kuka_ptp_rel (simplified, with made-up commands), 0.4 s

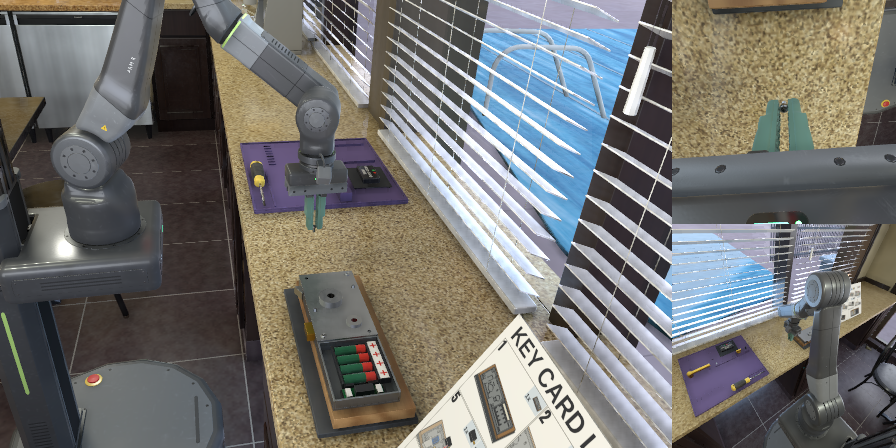R joints 17 33 93 0 54 -108, 476 -194 972, 0 0 -100, -100 -2 0, 8. Torso joints 481. Base. Camera 261 -1140 1544, 23 83 -51, 97 -24 5

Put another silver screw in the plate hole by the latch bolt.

PTP_REL {A1 8.10, A2 1.37, A3 -2.38, A4 0.40, A5 0.90, A6 -24.63}
GRIP(0.4)
